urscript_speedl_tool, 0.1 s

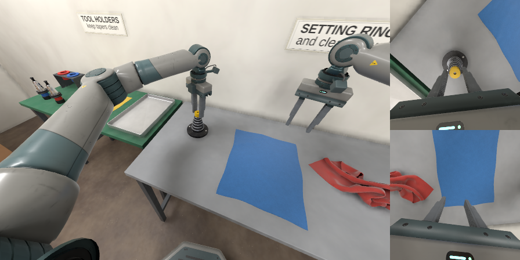R 405 353 404, 0 100 0, -80 0 60, 59. L 14 408 564, 0 100 0, 58 0 -81, 46. Base. Camera 1353, 0 68 73, 100 0 0

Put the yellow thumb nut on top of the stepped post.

speedl(in_tool([0.000, 0.000, 0.000, 0.00, 0.00, 0.00]), a=5) # right
rq_move(137) # right
speedl(in_tool([0.000, 0.000, 0.000, 0.00, 0.00, 0.00]), a=5) # left
rq_move(149) # left
set_base([0.000, 0.000, 0.00])
